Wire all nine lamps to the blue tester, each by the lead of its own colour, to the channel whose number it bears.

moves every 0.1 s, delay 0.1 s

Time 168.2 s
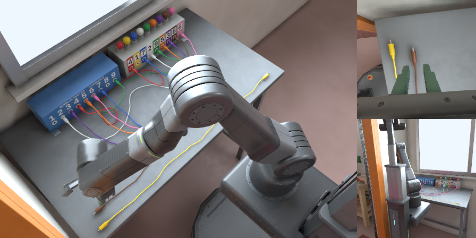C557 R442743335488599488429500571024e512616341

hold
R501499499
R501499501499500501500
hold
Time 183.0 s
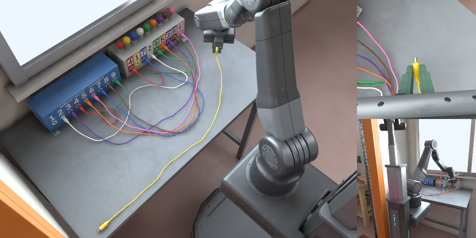C557 R538737482502599517600499495010e550612410

R446499489500483501500
R446499488500483501500
R445499489500482500500
R445500489500482500500
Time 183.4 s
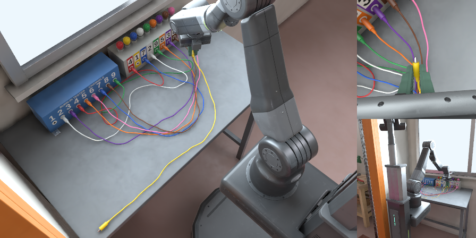C557 R514737479497599517598500521010e540614408

R446500488500483501500
R446502488500483501500
R446504488500483501500
R450511489500483500500
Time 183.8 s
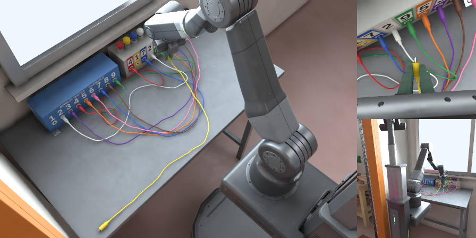C557 R490738474493599515589500545010e529618406

R458518491500483500500
R469521494500485501500
R480518498500488501500
R489512500500493501500
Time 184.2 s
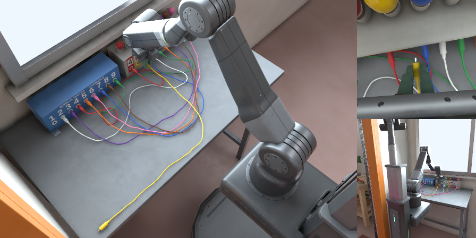C557 R472745471489599513576500566010e519626406

hold
R500500499
hold
hold
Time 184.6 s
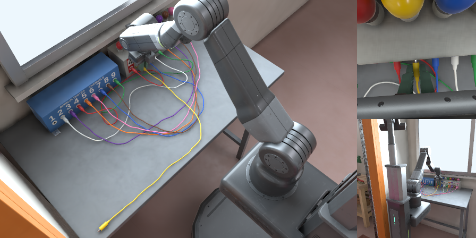C557 R469748471488598512571500570010e517628408

hold
R501499500500499500500
R502499500
hold
hold
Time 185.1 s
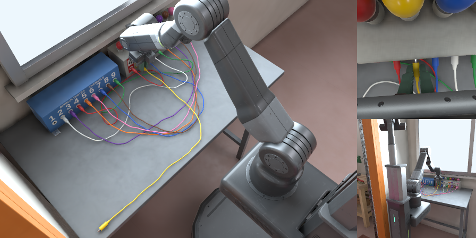C557 R469748471488599512571500571010e517628408

hold
R499499502
R497499504
R496499504
R495499504
